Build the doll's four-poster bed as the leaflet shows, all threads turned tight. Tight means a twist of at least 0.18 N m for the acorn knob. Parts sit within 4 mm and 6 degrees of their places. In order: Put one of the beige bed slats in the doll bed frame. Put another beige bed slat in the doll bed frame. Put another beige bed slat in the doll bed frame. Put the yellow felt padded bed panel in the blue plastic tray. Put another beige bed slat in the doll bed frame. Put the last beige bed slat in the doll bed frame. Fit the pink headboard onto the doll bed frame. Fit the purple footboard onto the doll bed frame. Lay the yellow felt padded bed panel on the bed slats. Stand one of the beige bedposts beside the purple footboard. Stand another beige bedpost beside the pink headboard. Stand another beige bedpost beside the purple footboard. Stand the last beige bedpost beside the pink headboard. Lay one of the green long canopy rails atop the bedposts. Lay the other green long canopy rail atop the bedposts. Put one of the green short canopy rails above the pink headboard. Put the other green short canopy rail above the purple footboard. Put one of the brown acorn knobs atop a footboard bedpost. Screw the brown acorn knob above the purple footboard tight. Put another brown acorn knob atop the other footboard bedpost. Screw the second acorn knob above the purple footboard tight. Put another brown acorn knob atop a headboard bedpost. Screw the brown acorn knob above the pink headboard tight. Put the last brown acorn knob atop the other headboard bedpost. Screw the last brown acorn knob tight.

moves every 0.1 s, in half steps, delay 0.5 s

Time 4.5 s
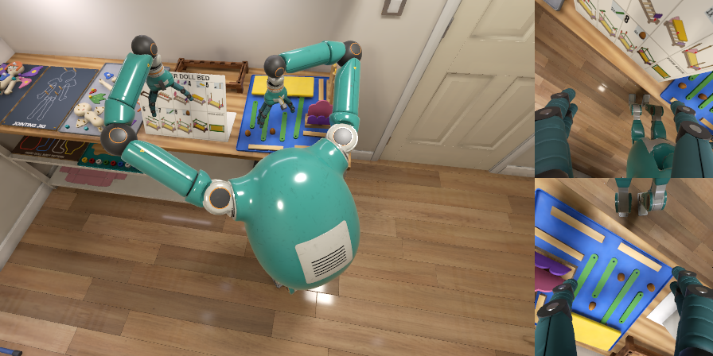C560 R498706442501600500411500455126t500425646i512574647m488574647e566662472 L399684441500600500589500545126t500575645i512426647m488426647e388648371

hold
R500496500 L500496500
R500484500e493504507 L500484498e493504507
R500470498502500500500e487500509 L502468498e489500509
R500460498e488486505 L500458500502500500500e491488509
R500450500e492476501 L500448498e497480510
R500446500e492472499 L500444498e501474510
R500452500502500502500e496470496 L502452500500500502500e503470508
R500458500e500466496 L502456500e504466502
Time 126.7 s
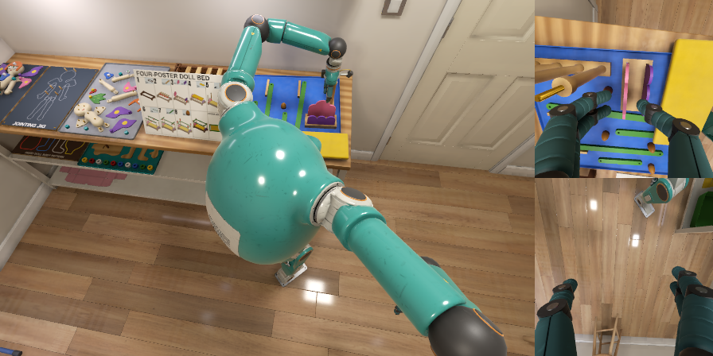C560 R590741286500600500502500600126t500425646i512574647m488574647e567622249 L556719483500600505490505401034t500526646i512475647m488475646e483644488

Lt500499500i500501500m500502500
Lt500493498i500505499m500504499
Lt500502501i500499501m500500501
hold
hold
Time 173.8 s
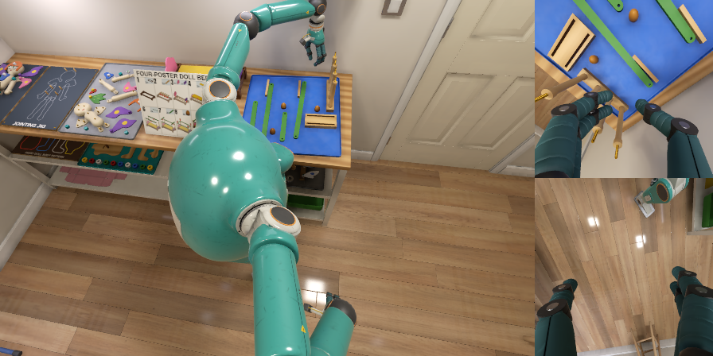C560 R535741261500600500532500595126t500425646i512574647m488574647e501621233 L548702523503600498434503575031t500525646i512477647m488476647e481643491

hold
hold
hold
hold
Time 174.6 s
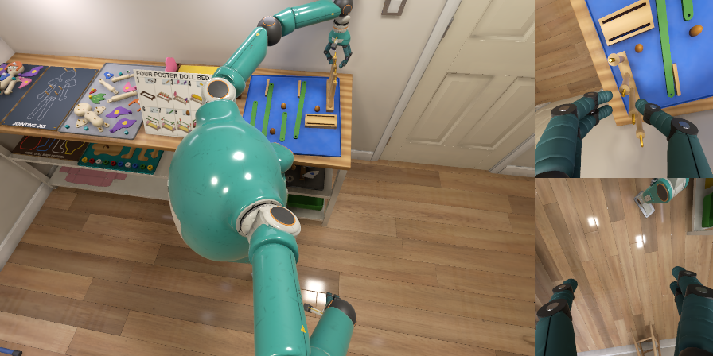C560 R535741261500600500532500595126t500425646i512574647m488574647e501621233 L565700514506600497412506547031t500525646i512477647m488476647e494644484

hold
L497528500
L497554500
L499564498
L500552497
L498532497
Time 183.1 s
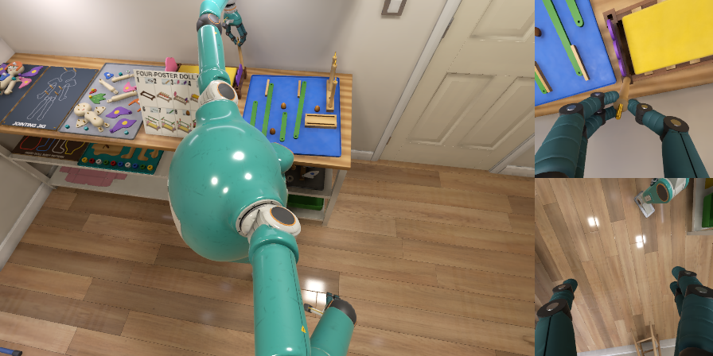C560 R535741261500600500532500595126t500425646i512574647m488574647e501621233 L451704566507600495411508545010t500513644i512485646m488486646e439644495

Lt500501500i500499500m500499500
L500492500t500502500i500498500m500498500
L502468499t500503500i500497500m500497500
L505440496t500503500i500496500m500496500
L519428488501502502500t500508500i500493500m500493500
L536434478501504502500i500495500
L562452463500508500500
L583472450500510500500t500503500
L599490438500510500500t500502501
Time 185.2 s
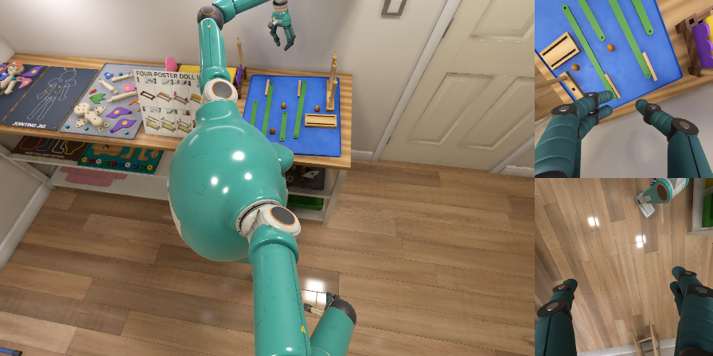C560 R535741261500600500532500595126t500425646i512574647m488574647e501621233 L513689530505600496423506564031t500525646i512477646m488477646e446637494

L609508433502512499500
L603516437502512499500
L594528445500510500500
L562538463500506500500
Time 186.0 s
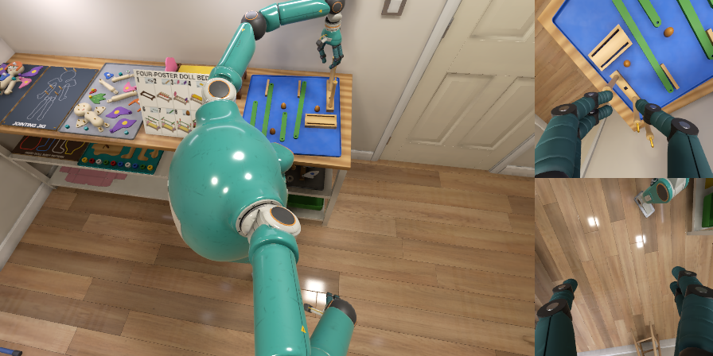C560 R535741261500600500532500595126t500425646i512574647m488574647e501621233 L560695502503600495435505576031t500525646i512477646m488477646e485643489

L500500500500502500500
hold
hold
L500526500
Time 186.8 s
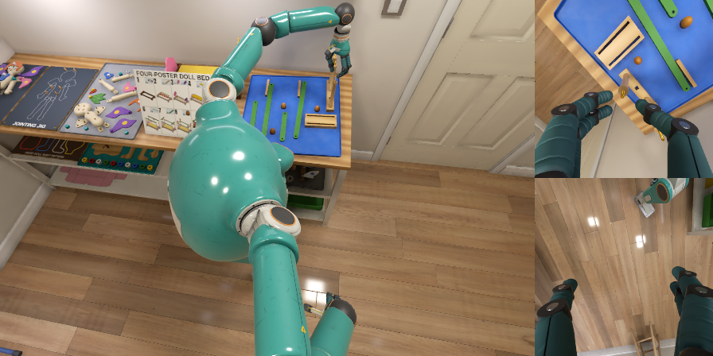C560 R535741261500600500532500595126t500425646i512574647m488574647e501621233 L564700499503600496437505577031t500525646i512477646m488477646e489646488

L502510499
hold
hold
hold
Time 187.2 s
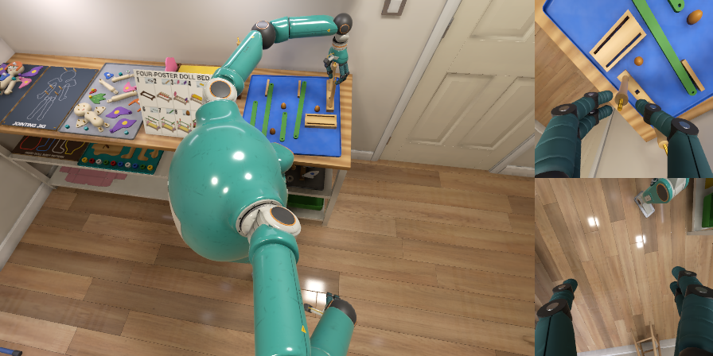C560 R535741261500600500532500595126t500425646i512574647m488574647e501621233 L563712499503600496437505577031t500525646i512477646m488477646e488651489

hold
hold
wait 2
Lt500491500i500508500m500508500
Lt500496499i500501500m500501500
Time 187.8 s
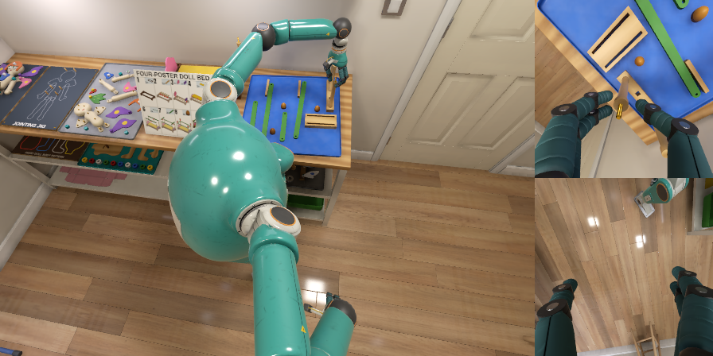C560 R535741261500600500532500595126t500425646i512574647m488574647e501621233 L564713499503600496437505577031t500525646i512477646m488477646e488651489

Lt500488496i500509498m500508498
Lt500495500i500505500m500504500
Lt500497501i500504501
Lt500505502i500499501m500502501
Lt500495498i500504499m500503499
Lt500484492i500513494m500512495
Lt500471485i500522490m500521491
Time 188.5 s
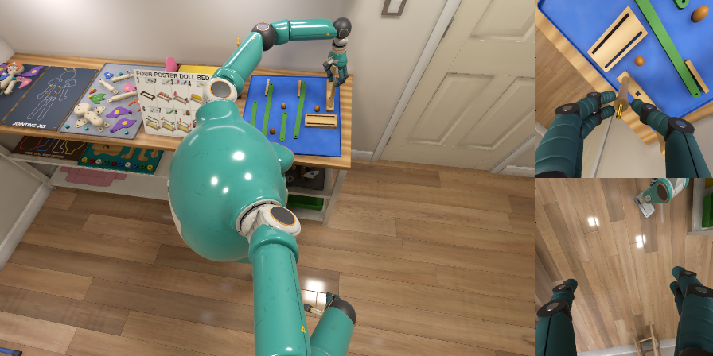C560 R535741261500600500532500595126t500425646i512574647m488574647e501621233 L564713499503600496437505577015t500515644i512484646m488483645e488651489

Li500522490m500521491
hold
Lt500476487
hold
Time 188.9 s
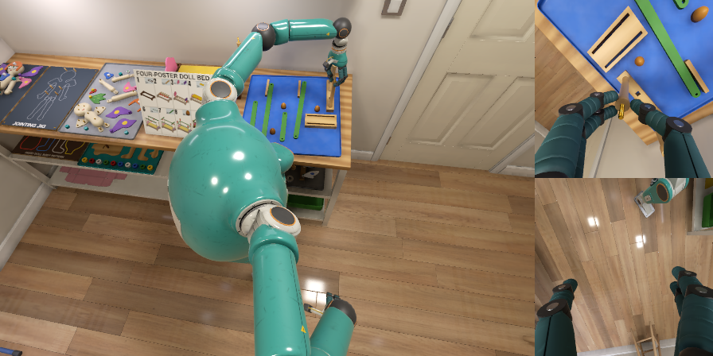C560 R535741261500600500532500595126t500425646i512574647m488574647e501621233 L564713499503600496437505577012t500515644i512485646m488485646e488651489

hold
L500472500
L500444500
L500426500
L500430500
L500454500
hold
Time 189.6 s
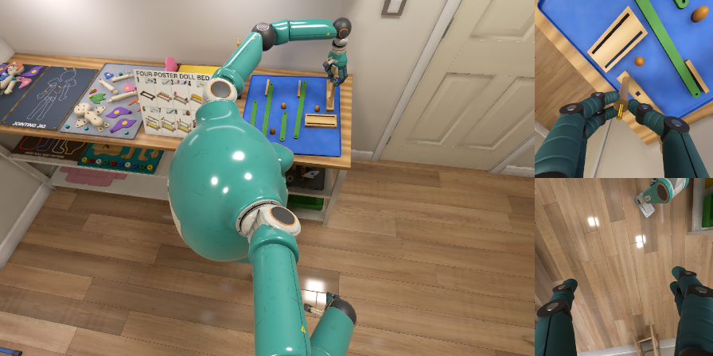C560 R535741261500600500532500595126t500425646i512574647m488574647e501621233 L563713499503600496437505577009t500513644i512486646m488486645e488650489

hold
hold
hold
B495503500
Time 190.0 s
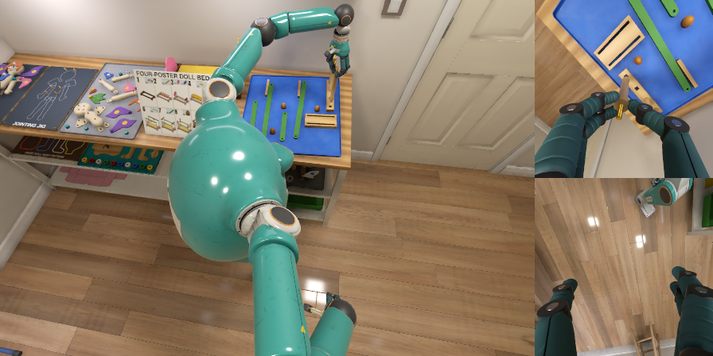C560 R535741261500600500532500595126t500425646i512574647m488574647e501621233 L564698499504600496437506577009t500513644i512486646m488486645e489645488

B485509500
B474515500
B465520500
B457525500
B451529500
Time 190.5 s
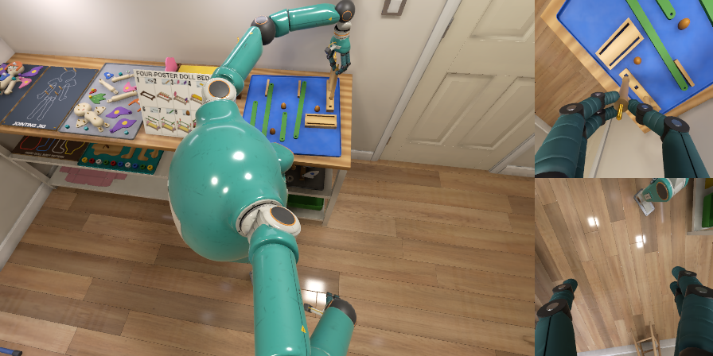C560 R535742261499600500532500595126t500425646i512574647m488574647e500621233 L563698499503600496437505577009t500513644i512486646m488486645e488645488

B447531500
B445532500
B444533501
B445532501
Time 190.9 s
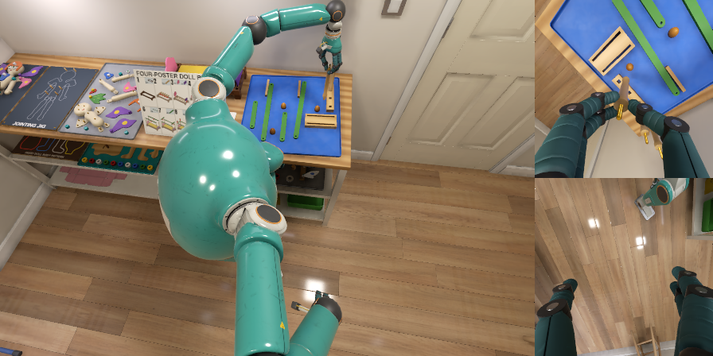C560 R521741263500600500532500595126t500425646i512574647m488574647e484621235 L550698501503600496437505577009t500513644i512486646m488486645e472645490

B450529500
B456526500
B463522500
B471517500
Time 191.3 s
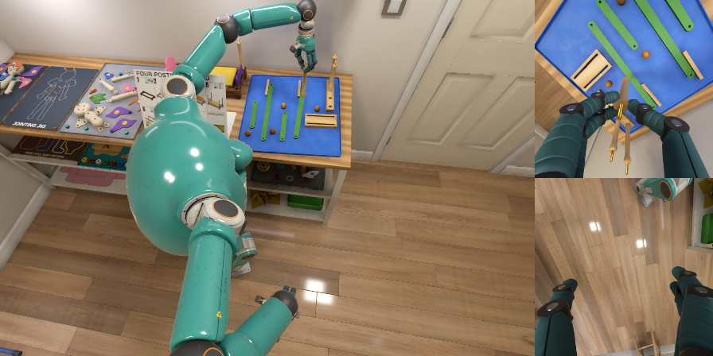C560 R494741267500600500532500595126t500425646i512574647m488574647e457621239 L523698506503600496437505577009t500513644i512486646m488486645e444645495

B481511500
B492505500
hold
hold
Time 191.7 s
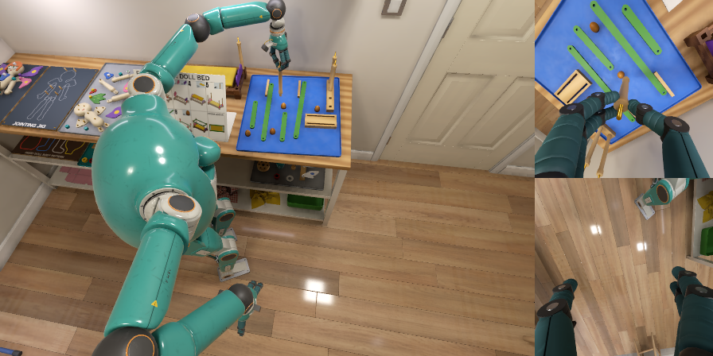C560 R470741271500600500532500595126t500425646i512574647m488574647e434621243 L498698510503600496437506577009t500513644i512486646m488486645e421645498

hold
hold
hold
hold
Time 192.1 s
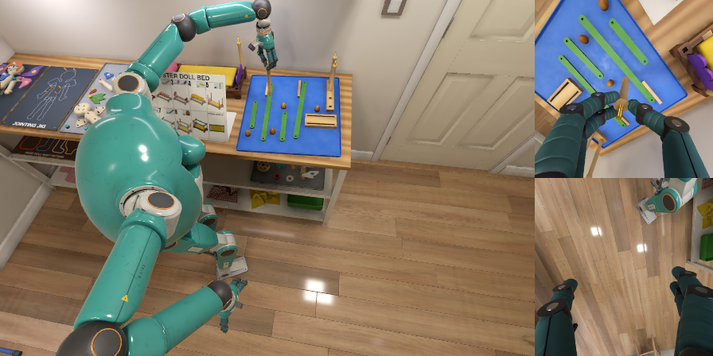C560 R462741272500600500532500595126t500425646i512574647m488574647e428621244 L490698511504600496437506577009t500513644i512486646m488486645e415645499

hold
L477492520500492500500
L450480540500482500500
L424472559500472500500
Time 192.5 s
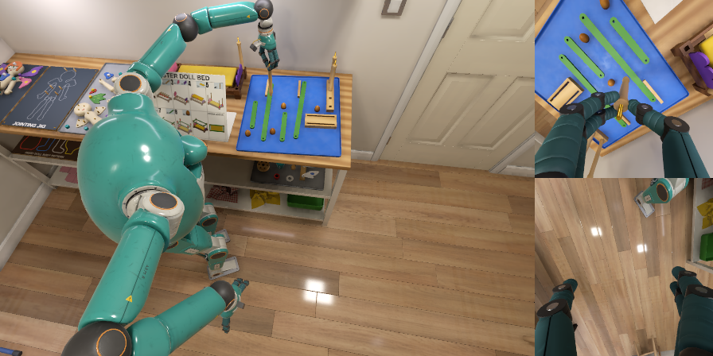C560 R462741272500600500532500595126t500425646i512574647m488574647e429621244 L491698511503600496437505577009t500513644i512486646m488486645e416645499

L413468570500466500500
L408466577500464500500
L405464576500464500500
L401466574498464501500
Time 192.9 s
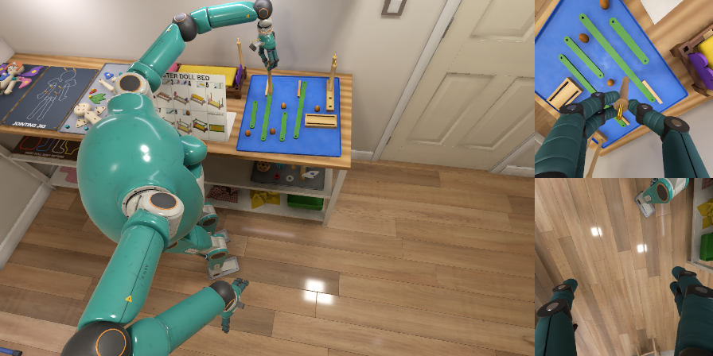C560 R463741272500600500532500595126t500425646i512574647m488574647e429621244 L487697514503600496434505575009t500513644i512486646m488486645e411644501

L400468573500462500500
L397474570500462500500
L392482566501462502500
L390490563501462502500
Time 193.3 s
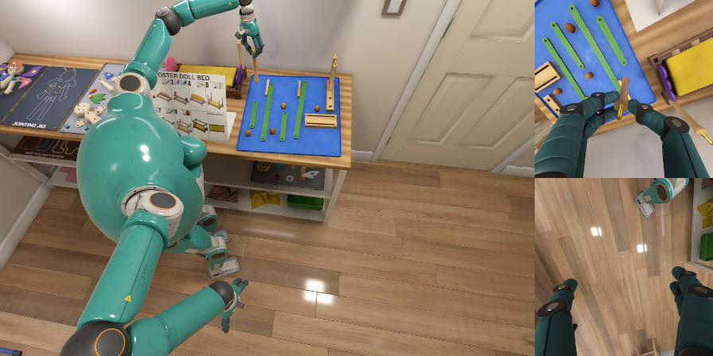C560 R462741272500600500532500595126t500425646i512574647m488574647e429621244 L469690529505600497417505556009t500513644i512486646m488486645e394640505

L388492561500462500500
L387494560500462500500
L385496556500462500500
L384496552500462500500
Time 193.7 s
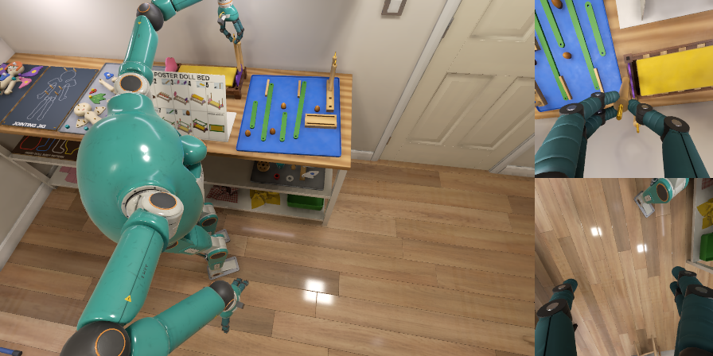C560 R462741272500600500532500595126t500425646i512574647m488574647e429621244 L446683544506600498405506530009t500513644i512486646m488486645e379636506

L383494550500462500500
L383494548500462500500
L382496546501462502500
L380496543500462503500
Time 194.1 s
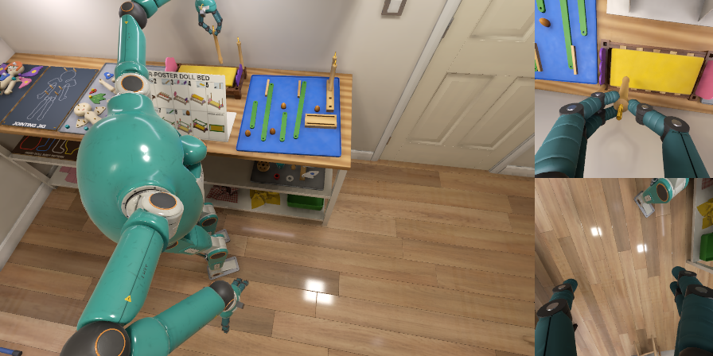C560 R462741272500600500532500595126t500425646i512574647m488574647e429621244 L421682557506600500400506501009t500513644i512486646m488486645e365634504

L379496538498462501500
L388506534500464500500
L400520530500468500500
L424546522500476500500t500477488i500522490m500520491
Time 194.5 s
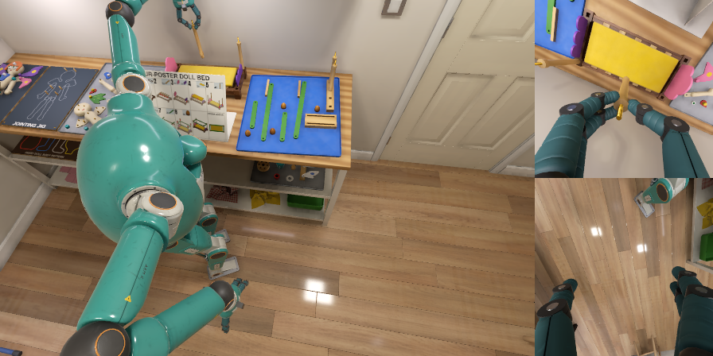C560 R462741272500600500532500595126t500425646i512574647m488574647e429621244 L395680568506600502404506473009t500513644i512486646m488486645e358632501

L449568516501484502500
L472572509501490502500
L490562503
L497536500
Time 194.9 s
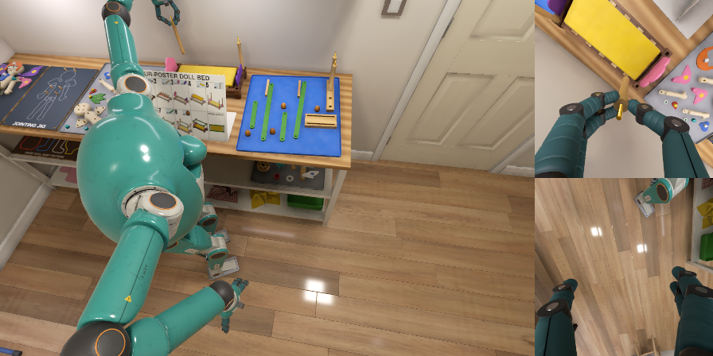C560 R462741272500600500532500595126t500425646i512574647m488574647e429621244 L370681576505600503415506447009t500513644i512486646m488486645e357633501

L500512500
hold
hold
hold
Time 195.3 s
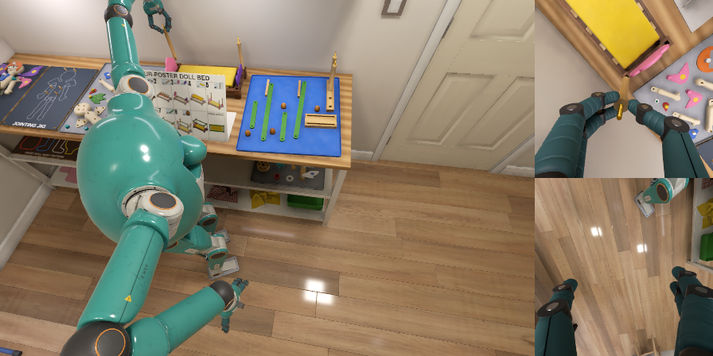C560 R462741272500600500532500595126t500425646i512574647m488574647e429621244 L360694579504600504421506439009t500513644i512486645m488487645e356636502

hold
L502500499
hold
hold
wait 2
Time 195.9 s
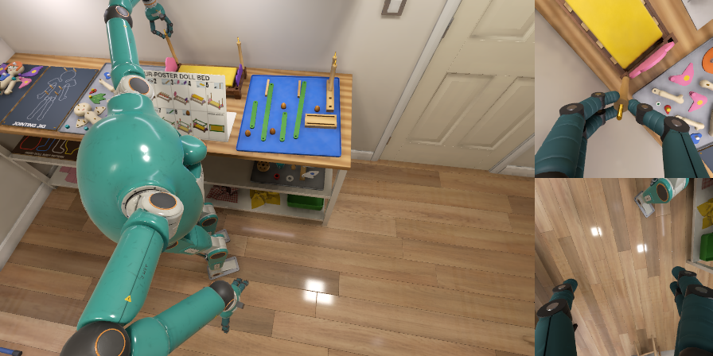C560 R462741272500600500532500595126t500425646i512574647m488574647e429621244 L360697579504600504421506439009t500513644i512486645m488487645e356636502

L500502500
L499504498
L499508498
L500510500
L500510500
L500510500
L500510500
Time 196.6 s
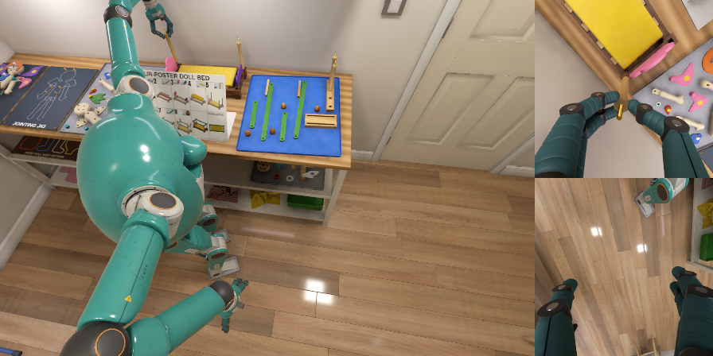C560 R462741272500600500532500595126t500425646i512574647m488574647e429621244 L360697579504600504421506439009t500513644i512486645m488487645e356636502

L502512499
L500510500
L500510500
L500510500
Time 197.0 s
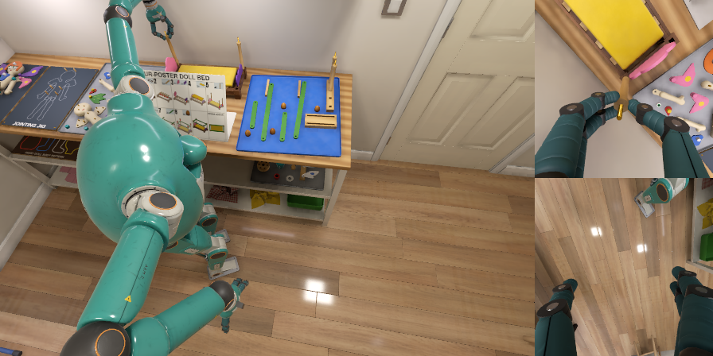C560 R462741272500600500532500595126t500425646i512574647m488574647e429621244 L360699579504600504421506439009t500513644i512486645m488487645e356636502

L500510500499500498500
L500512500
L500510500
L500500500
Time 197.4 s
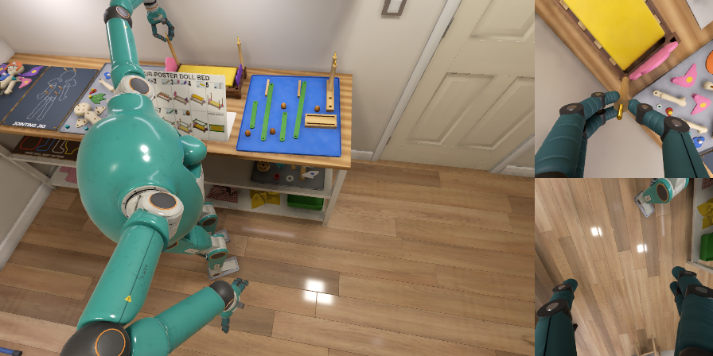C560 R462741272500600500532500595126t500425646i512574647m488574647e429621244 L360702579504600504421506439009t500513644i512486645m488487645e356637502

hold
hold
hold
hold
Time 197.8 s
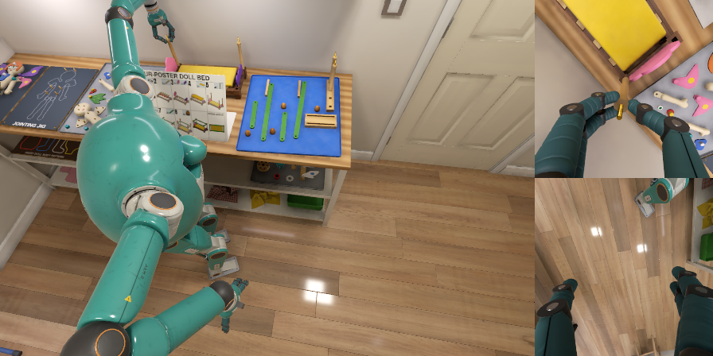C560 R462741272500600500532500595126t500425646i512574647m488574647e429621244 L360704579505600504421506439009t500513644i512486645m488487645e356637502

hold
L502500499t500478489i500521491m500519492
Lt500489495i500510496m500509496
L500498500t500501500i500500501m500500501
Lt500502500i500498500m500498500
L500492500t500502500i500497500m500497500
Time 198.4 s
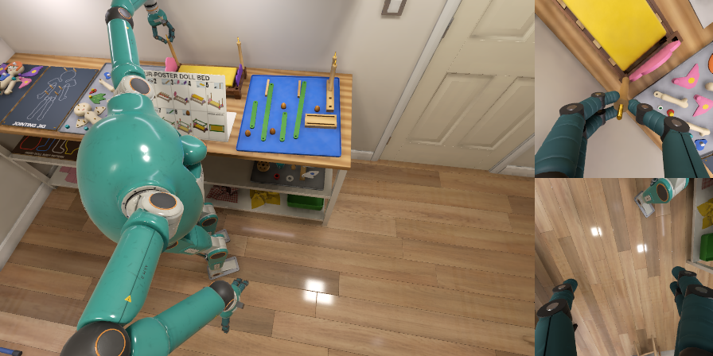C560 R462741272500600500532500595126t500425646i512574647m488574647e429621244 L360704579505600503421506439009t500513644i512486646m488487645e356637502

L500472500t500503499i500496499m500496499
L500448500t500506500i500494500m500493500
L506442498501504502500t500507501i500494500m500493501
L515450496501508502500m500495501
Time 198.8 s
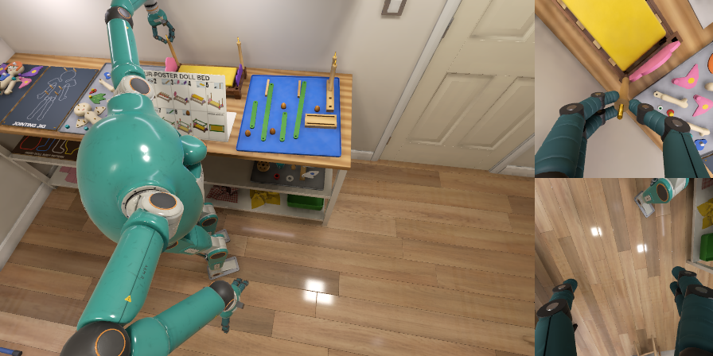C560 R462741272500600500532500595126t500425646i512574647m488574647e429621244 L360703578505600503421506439014t500516644i512484646m488485646e356637502

L534468492500514503500t500504501
L553484488500522503500
L578490481500534503500
L599486476498542504500
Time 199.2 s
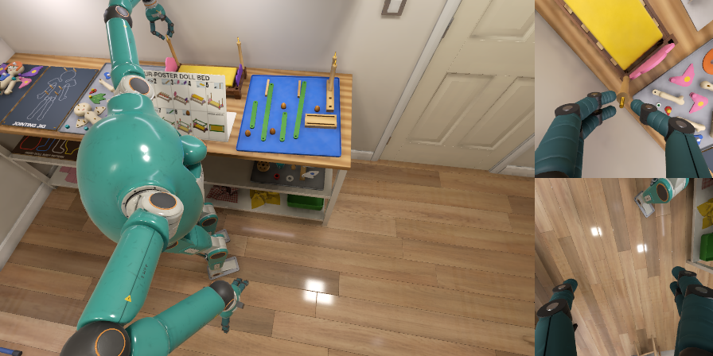C560 R462741272500600500532500595126t500425646i512574647m488574647e429621244 L361695578505600504421506440024t500520644i512479646m488480646e356635501

L610484473498548504500
L610484473498548504500
L595486476498540504500
L576490481500532503500
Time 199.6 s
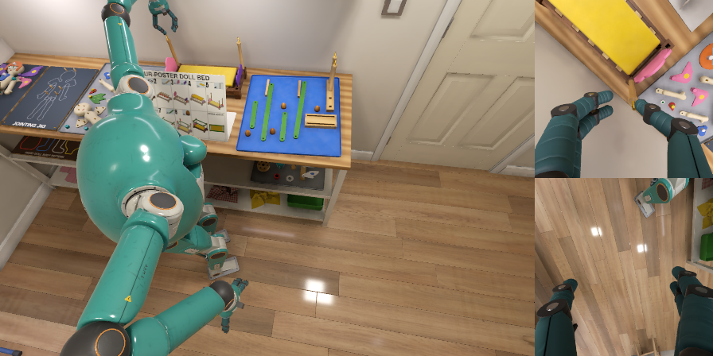C560 R462741272500600500532500595126t500425646i512574647m488574647e429621244 L372690576503600503411504454030t500524645i512477646m488477646e356633501

L543494490498518501500
hold
hold
L497502500500500500500
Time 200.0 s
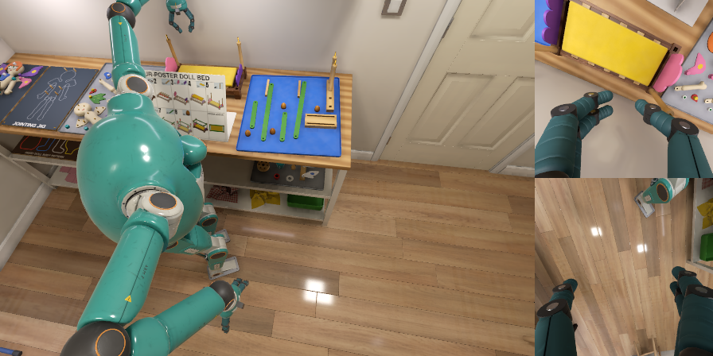C560 R462741272500600500532500595126t500425646i512574647m488574647e429621244 L395686570500600500401500486030t500524645i512477646m488477646e362635503

hold
L500500500
hold
B503498500
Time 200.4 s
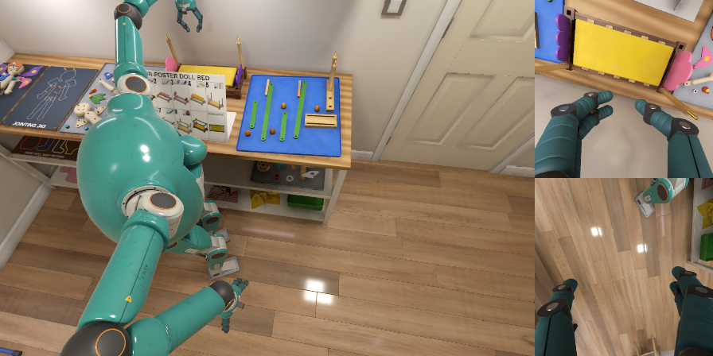C560 R462741272500600500532500595126t500425646i512574647m488574647e429621244 L400686569499600500400499494030t500524645i512477646m488477646e365636504

B509495500
B515491500
B521488500
B527484500
B533481500
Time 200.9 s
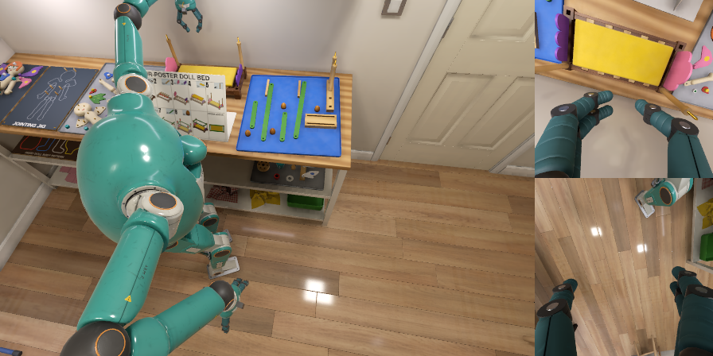C560 R463741272500600500532500595126t500425646i512574647m488574647e429621244 L400686569500600500400499494030t500524645i512477646m488477646e365636504

B538478500
B542476499
B546473499
B551470500
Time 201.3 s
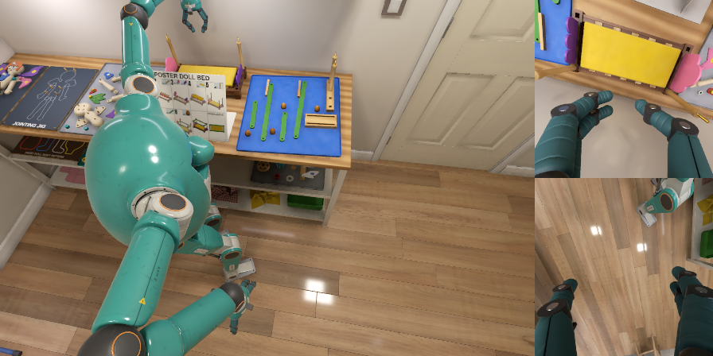C560 R472741271500600500532500595126t500425646i512574647m488574647e439621242 L410686567500600500400500494030t500524645i512477646m488477646e375636502

B554468500
B557467500
B559466499
B561465499
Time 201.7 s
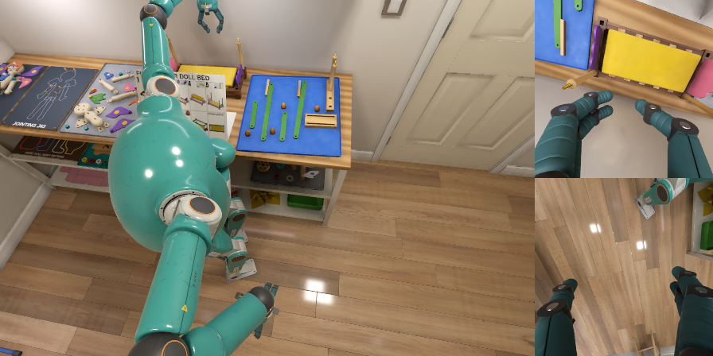C560 R496741267500600500532500595126t500425646i512574647m488574647e459621239 L434686564500600500400500494030t500524645i512477646m488477646e396636499

B562464500
B562464500
B562464500
B561464499
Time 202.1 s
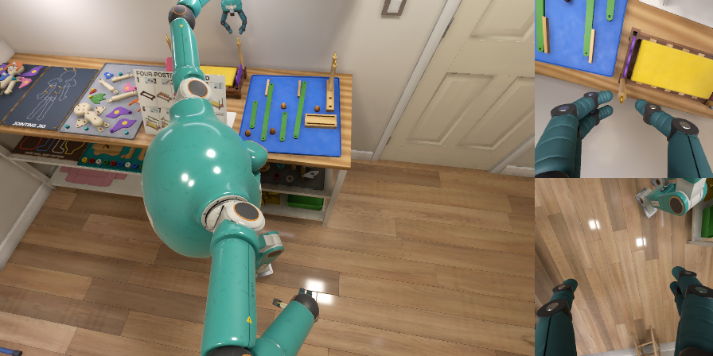C560 R521741263500600500532500595126t500425646i512574647m488574647e487621235 L460686560499600500400499494030t500524645i512477646m488477646e424636495

B560465500
B558467500
B555468500
B552470499
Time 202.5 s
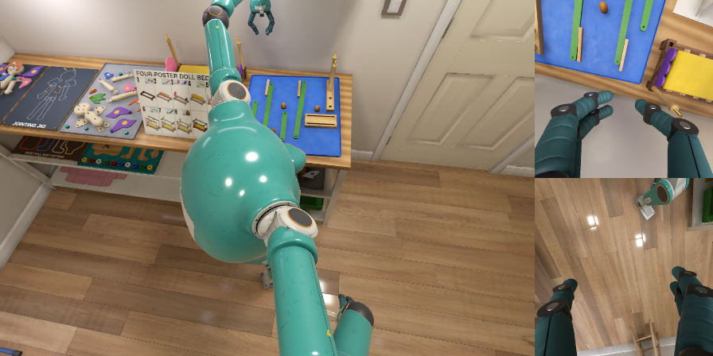C560 R552741258500600500532500595126t500425646i512574647m488574647e518621230 L491686555499600500400499494030t500524645i512477646m488477646e455636490

B548472499
B544474500
B539477500
B534480500
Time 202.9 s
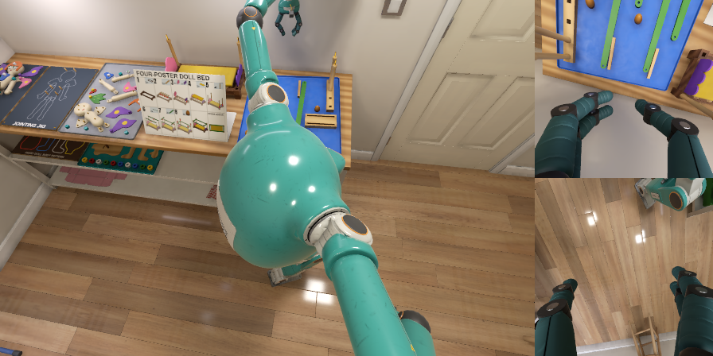C560 R581741254499600500532500595126t500425646i512574647m488574647e547621226 L520686551499600500400499494030t500524645i512477646m488477646e484636486

B529483500
B523487500
B517490500
B511493500
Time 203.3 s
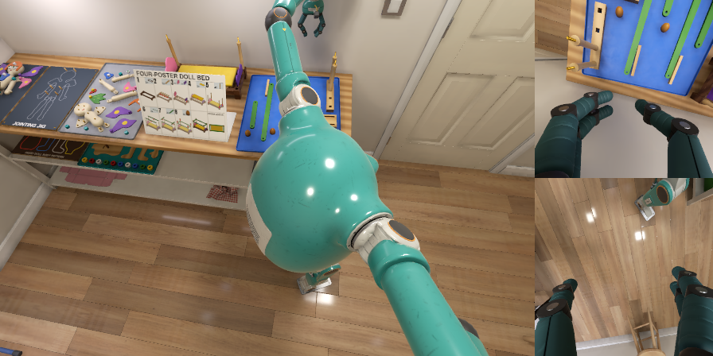C560 R604741250499600500532500595126t500425646i512574647m488574647e570621222 L543686547499600500400499494030t500524645i512477646m488477646e507636482

hold
hold
hold
hold
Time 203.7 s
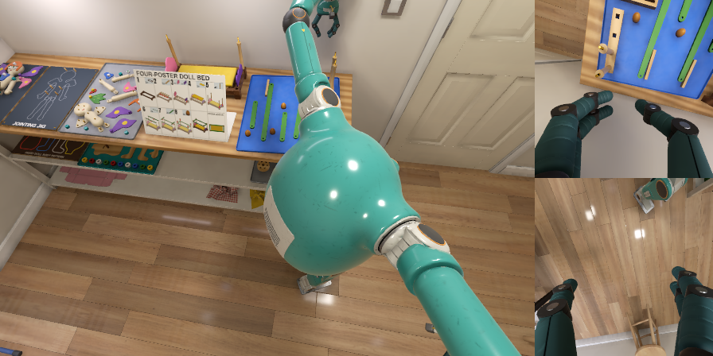C560 R616741248499600500532500595126t500425646i512574647m488574647e582621220 L555686545499600500400499494030t500524645i512477646m488477646e519636480

hold
L522518493500508497500
L542538486500516493500
L548548484500518493500
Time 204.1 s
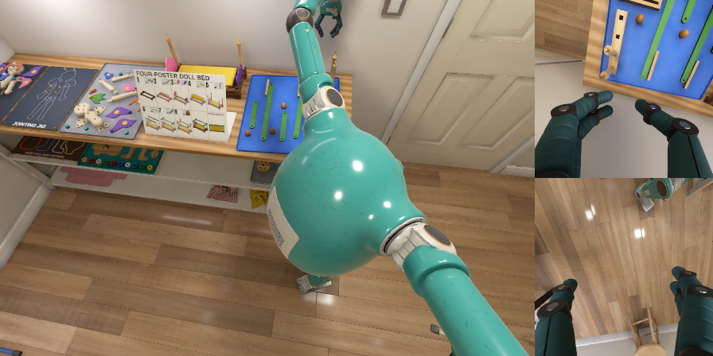C560 R617741248500600500532500595126t500425646i512574647m488574647e583621220 L556686545499600500400499494030t500524645i512477646m488477646e520636480

L545548486500516493500
L533544490501512494500
L518536494500506497500
L508520497
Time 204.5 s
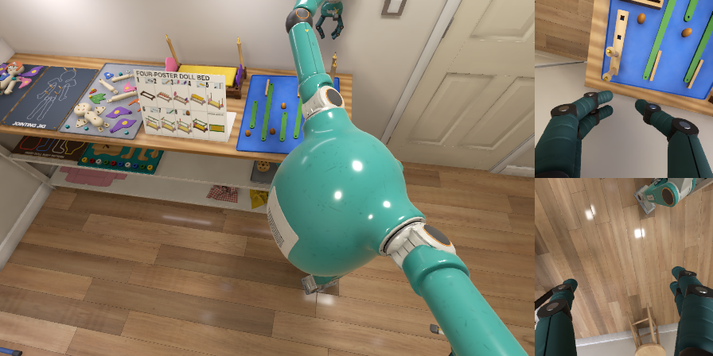C560 R617741248500600500532500595126t500425646i512574647m488574647e583621220 L560690543502600500400502500030t500524645i512477646m488477646e520636480

hold
hold
hold
hold
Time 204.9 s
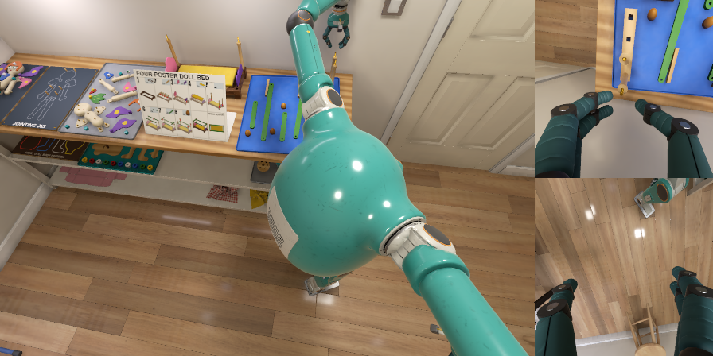C560 R617741248500600500532500595126t500425646i512574647m488574647e583621220 L568699541505600500401505509030t500524645i512477646m488477646e521638481

hold
L496500501
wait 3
L501528502500502500500
L501554502
